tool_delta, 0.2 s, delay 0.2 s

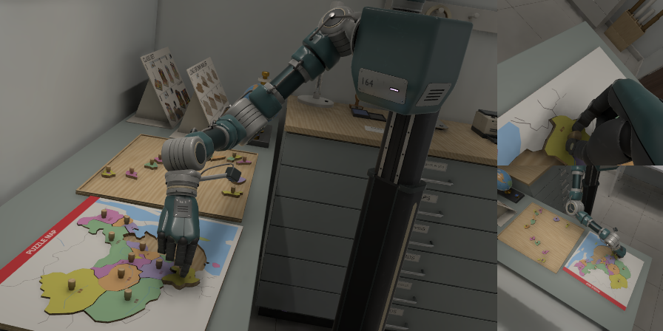R -52 522 832, 0 100 1, 15 1 -99, 1, tips 15 35 125, 16 58 126, 7 44 65, -10 42 57, -22 41 52. Base. Camera 564, 5 33 94, 99 -14 0

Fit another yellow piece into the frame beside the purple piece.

R501501505500500500499t501509497i501490497m500500500r500500500l501499501 B500500500
